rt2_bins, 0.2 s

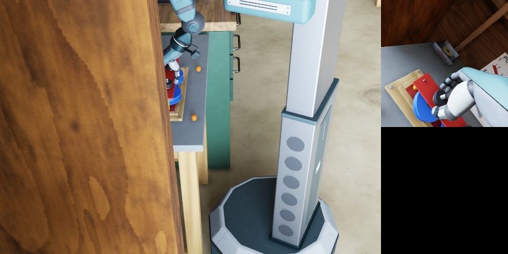R 360 178 950, 0 -9 -100, 82 57 -5, 45, tips 15 17 124, 24 77 125, 6 77 126. Base. Camera -409 1299 1847, 40 -66 -63, -87 -48 -6

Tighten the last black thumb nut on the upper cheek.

0 127 128 128 105 111 172 136 128 128 128 128 128 128 128 128 128 128 128 128
